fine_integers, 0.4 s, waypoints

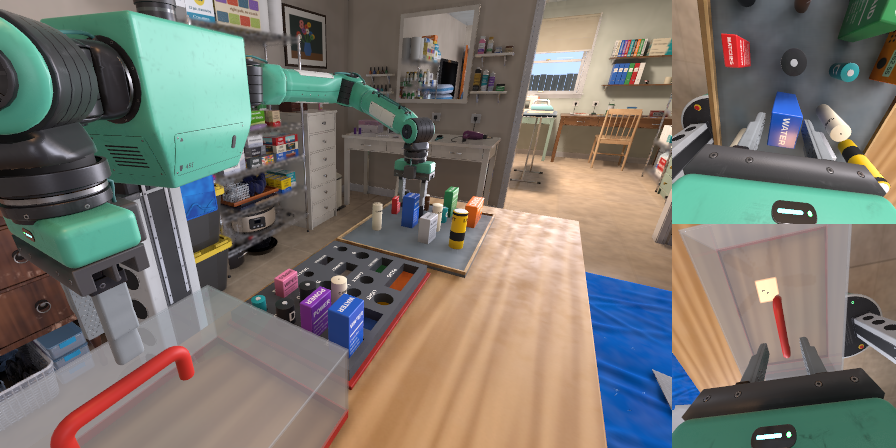R 365 -460 409, 0 0 -100, -97 25 0, 46. L 553 367 283, 0 0 -100, 96 -27 0, 54. Camera 627 -613 608, -29 88 -39, 95 31 -1
36466,-46024,40903,-19240,24769,35,4602,55288,36743,28308,-25024,-18927,25,5397

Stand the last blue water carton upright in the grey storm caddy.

36420,-46021,40919,-19240,24766,33,4602,55275,36695,28066,-25040,-18931,4,3297
